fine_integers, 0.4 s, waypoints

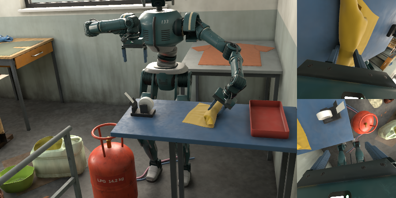R 415 -32 267, 0 0 -100, 0 -100 0, 110. L 490 415 29, -6 -55 -83, -10 -83 55, 42. Base. Camera 1978 624 769, -86 -33 -40, -33 94 -7
41514,-3152,26742,-31413,3,-14,11000,49013,41547,2878,25538,-1572,-436,4232,0,0,0

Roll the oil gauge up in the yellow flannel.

41545,-3122,26733,-31415,6,-11,11000,48763,41257,2481,30797,-1903,-84,3413,20,11,-3
